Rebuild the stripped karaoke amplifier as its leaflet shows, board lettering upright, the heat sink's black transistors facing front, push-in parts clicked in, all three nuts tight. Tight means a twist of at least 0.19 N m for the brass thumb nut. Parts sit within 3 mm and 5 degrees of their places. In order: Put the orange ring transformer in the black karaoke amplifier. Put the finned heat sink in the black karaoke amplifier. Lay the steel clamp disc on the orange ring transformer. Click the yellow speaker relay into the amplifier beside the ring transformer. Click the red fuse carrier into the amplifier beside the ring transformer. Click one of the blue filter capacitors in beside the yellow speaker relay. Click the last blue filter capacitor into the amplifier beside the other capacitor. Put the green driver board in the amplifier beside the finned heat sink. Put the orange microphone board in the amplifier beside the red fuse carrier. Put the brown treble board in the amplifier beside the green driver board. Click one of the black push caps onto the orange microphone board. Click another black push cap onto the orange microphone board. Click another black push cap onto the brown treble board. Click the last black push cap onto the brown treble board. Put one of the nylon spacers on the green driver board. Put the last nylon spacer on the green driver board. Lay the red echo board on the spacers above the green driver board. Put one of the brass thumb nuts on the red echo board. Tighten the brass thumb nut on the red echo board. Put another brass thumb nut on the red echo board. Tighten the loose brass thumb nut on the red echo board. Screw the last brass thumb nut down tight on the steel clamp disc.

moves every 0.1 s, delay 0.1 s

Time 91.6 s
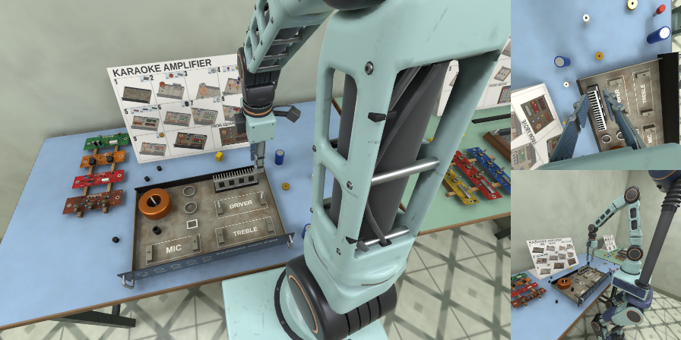C554 R500629353499600500523500403035e514501289

R554514505
R553514505
R553514505
R554514505501500499500
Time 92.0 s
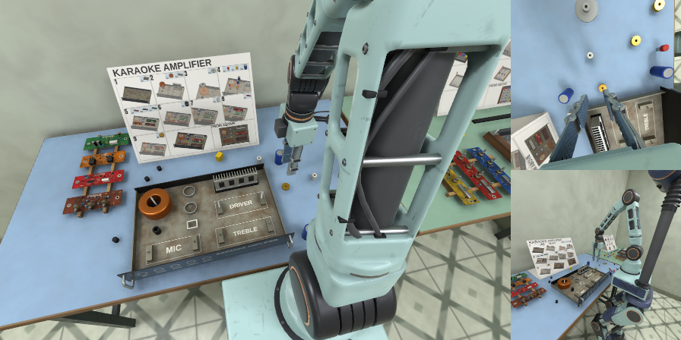C554 R524635355499600499523499403035e519502294

R553514505
R553514504
R553514505
R552514505
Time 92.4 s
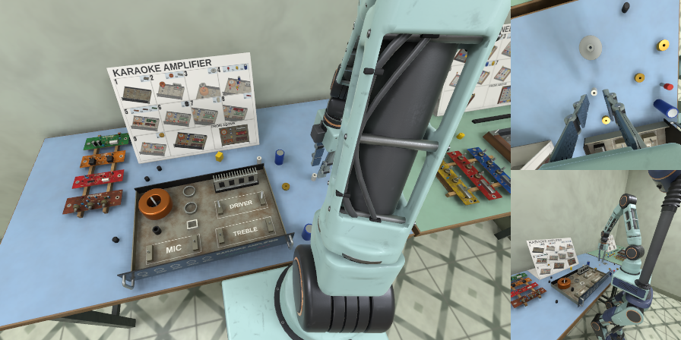C554 R547641357499600500523500403035e525505302

R549513505
R544511504
R533508503
R521506502
